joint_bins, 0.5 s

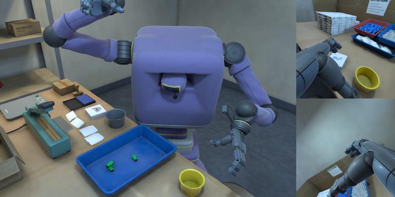R joints 136 57 -63 132 52 -99 147, 467 -246 576, 87 48 -12, 49 -87 12, 83, tips 17 -11 104, 26 92 107, 7 92 107. L joints 44 33 -31 117 33 -68 79, 590 132 127, 21 -69 -69, -96 -29 0, 83, tips 16 31 90, 26 -113 92, 7 -113 92. Torso joints 218. Camera 1204 -74 704, -86 -5 -50, -6 100 0

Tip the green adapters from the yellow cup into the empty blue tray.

128 128 128 128 128 128 128 255 128 128 128 128 128 128 128 128 128 129 127 128 128 128 127 128 254 128 128 128 128 128 128 128 128 128 128
